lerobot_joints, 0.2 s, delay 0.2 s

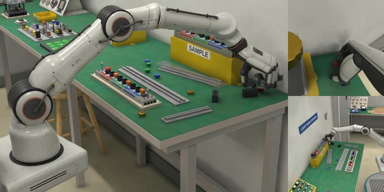R joints 20 48 56 -41 49 44, 838 -334 10, 13 4 -99, 51 -86 4, 17, tips 24 39 154, 25 94 157, 9 62 105, -14 57 94, -30 55 85. Torso joints 334. Base. Camera -604 -1176 688, 64 66 -39, 71 -71 -3
{"j1.pos": 20.0, "j2.pos": 48.5, "j3.pos": 56.4, "j4.pos": -40.8, "j5.pos": 49.5, "j6.pos": 43.9, "grip.pos": 12, "thumb_x.pos": 24.3, "thumb_y.pos": 39.3, "thumb_z.pos": 154.4, "index_x.pos": 24.6, "index_y.pos": 93.5, "index_z.pos": 156.6, "middle_x.pos": 8.6, "middle_y.pos": 61.7, "middle_z.pos": 105.4, "ring_x.pos": -13.7, "ring_y.pos": 56.6, "ring_z.pos": 93.8, "little_x.pos": -30.0, "little_y.pos": 55.2, "little_z.pos": 84.6, "t1.pos": 334.2, "forward.pos": 0.0, "left.pos": 0.0, "turn_left.pos": 0.0}

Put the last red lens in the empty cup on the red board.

{"j1.pos": 20.1, "j2.pos": 48.6, "j3.pos": 57.2, "j4.pos": -41.0, "j5.pos": 48.3, "j6.pos": 44.9, "grip.pos": 7, "thumb_x.pos": 24.4, "thumb_y.pos": 44.3, "thumb_z.pos": 154.4, "index_x.pos": 24.6, "index_y.pos": 88.5, "index_z.pos": 156.6, "middle_x.pos": 8.3, "middle_y.pos": 62.1, "middle_z.pos": 104.9, "ring_x.pos": -13.8, "ring_y.pos": 56.6, "ring_z.pos": 93.8, "little_x.pos": -29.7, "little_y.pos": 55.1, "little_z.pos": 84.6, "t1.pos": 334.2, "forward.pos": 0.1, "left.pos": 0.0, "turn_left.pos": 0.0}
